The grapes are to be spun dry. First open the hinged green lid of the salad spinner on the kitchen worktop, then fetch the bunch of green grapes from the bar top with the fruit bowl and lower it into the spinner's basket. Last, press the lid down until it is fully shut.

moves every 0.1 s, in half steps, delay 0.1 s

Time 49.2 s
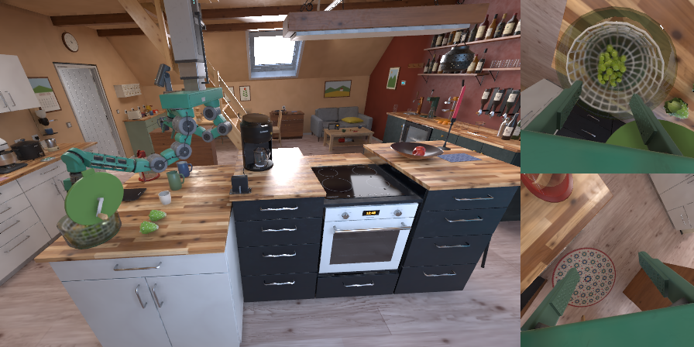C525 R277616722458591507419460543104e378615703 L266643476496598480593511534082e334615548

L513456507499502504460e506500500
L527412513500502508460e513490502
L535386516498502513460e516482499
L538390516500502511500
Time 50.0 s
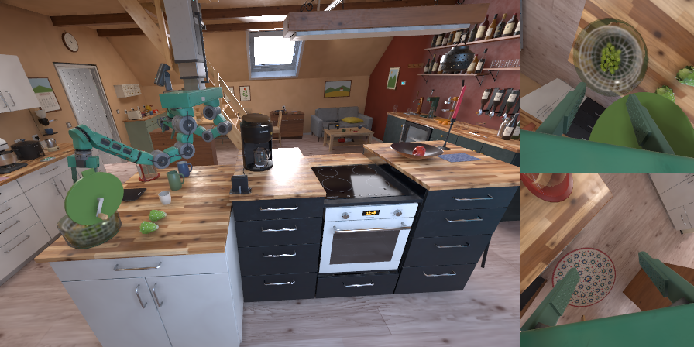C525 R277616722458591507419460543104e378615703 L279608481481596478592525531055e341606549

L564404500498504516463
L569408494498506518500
L578420486498506521500
L584434478497504523500
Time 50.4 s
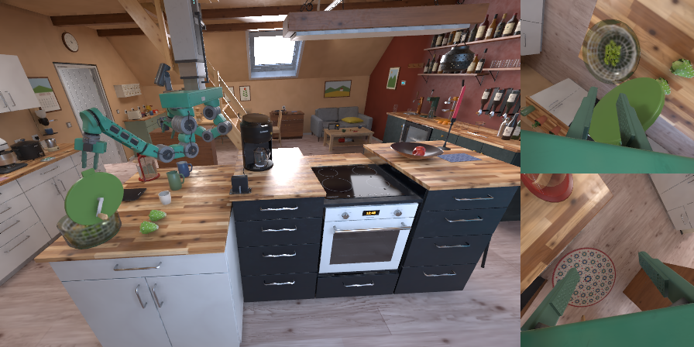C525 R277616722458591507419460543104e378615703 L290592480470593478589536528023e351598550

L588456465497506525500
L587478452497506525500
L582510441497506528500
L568536435497506528500
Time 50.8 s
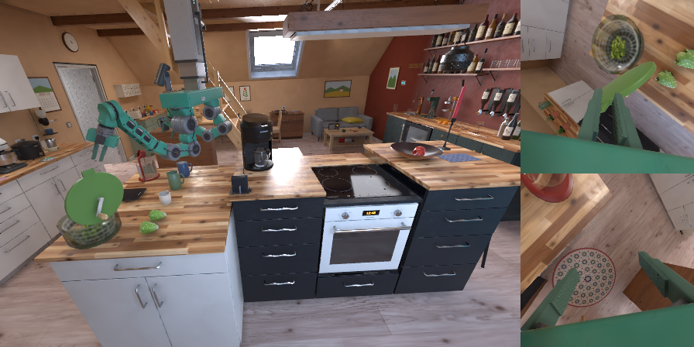C525 R277616722458591507419460543104e378615703 L308584473453585477582552523018e361601547

L548562432497506525500
L532576430495506524500
L515588432497506523500
L507588438497504520500
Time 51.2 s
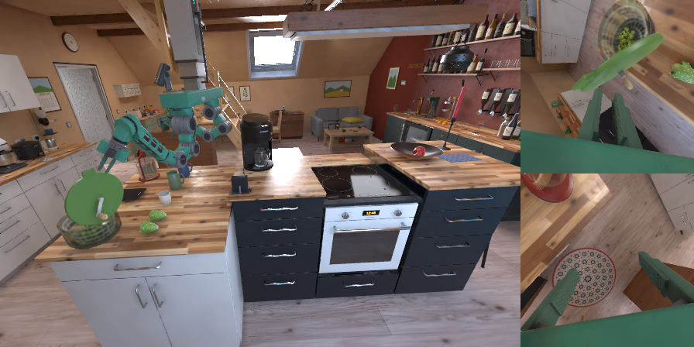C525 R277616722458591507419460543104e378615703 L317596459438575477573566518018e368613543

L501556460497502511500
hold
hold
hold
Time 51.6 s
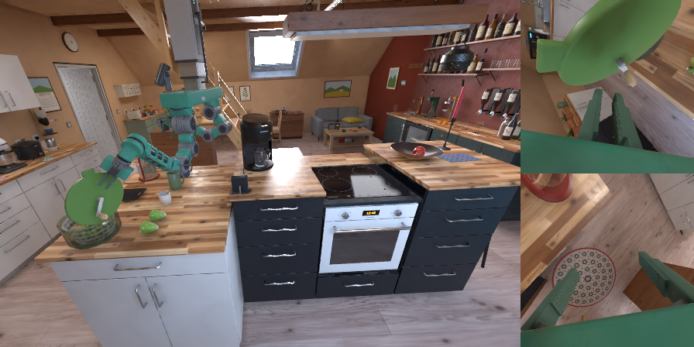C525 R277616722458591507419460543104e378615703 L318606452432570477568572516018e369617543

hold
L473498515
L447494526
L443494527
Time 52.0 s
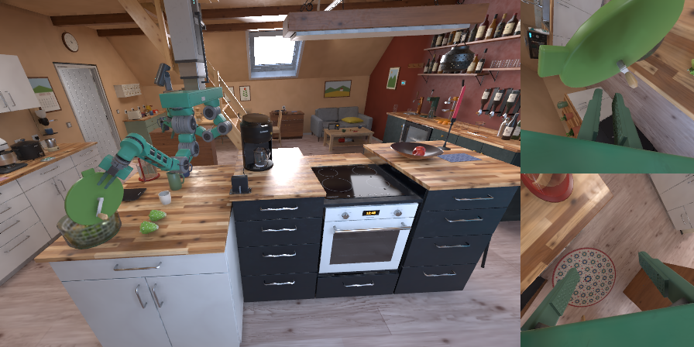C525 R277616722458591507419460543104e378615703 L313606455432570477568571516018e367618544

L457494519
L467494515501500499500
L464492515500498497500
L452492519500498494500
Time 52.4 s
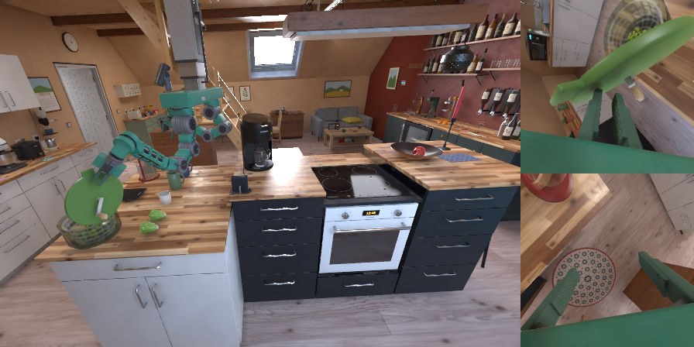C525 R277616722458591507419460543104e378615703 L305604458433571477569570517018e364618545

L434494524500496492500
L416498531500496489500
L405506536499496487500
L400516538500496486500
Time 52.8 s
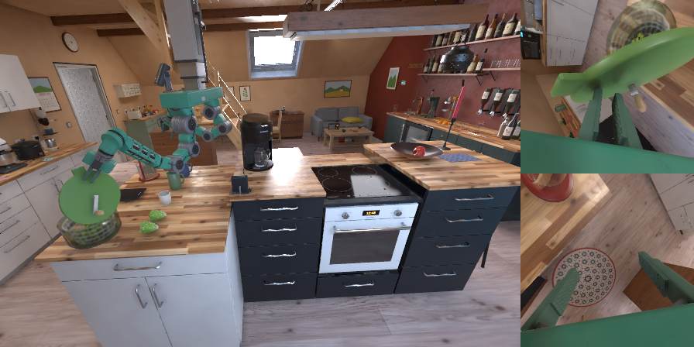C525 R277616722458591507419460543104e378615703 L287605465440576475574564519018e357616546

L400526538500496486500
L400536538500496486500
L406546535500496489500
L410560534499496487500
